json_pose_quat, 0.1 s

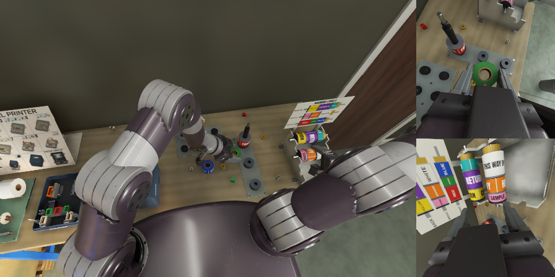R 305 -506 172, 77 -7 -64, -64 0 -77, 74. L 372 -181 185, 9 -65 -75, -99 -13 0, 54. Base. Camera 10 -15 906, 53 -9 -85, -16 -99 0
{"right": {"position": [0.305, -0.506, 0.172], "rotation": [0.279, -0.630, 0.649, -0.322], "gripper": 0.074}, "left": {"position": [0.372, -0.181, 0.185], "rotation": [0.232, 0.703, -0.618, 0.265], "gripper": 0.054}, "base": [0.000, 0.000, 0.000]}

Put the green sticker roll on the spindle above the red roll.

{"right": {"rotation": [0.280, -0.630, 0.649, -0.322]}, "left": {"position": [0.406, -0.206, 0.214], "rotation": [0.224, 0.715, -0.603, 0.273], "gripper": 0.050}}
